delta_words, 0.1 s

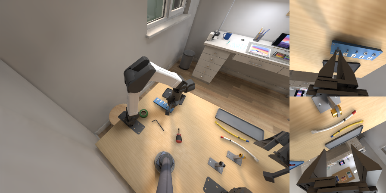R 556 516 90, 23 77 59, -70 -29 65, 75. L 187 607 377, 13 98 17, -78 -1 63, 9. Camera 639, 0 78 62, 100 0 0

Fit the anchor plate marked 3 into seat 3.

R right 0 L right 0 tipaway 0 close 9
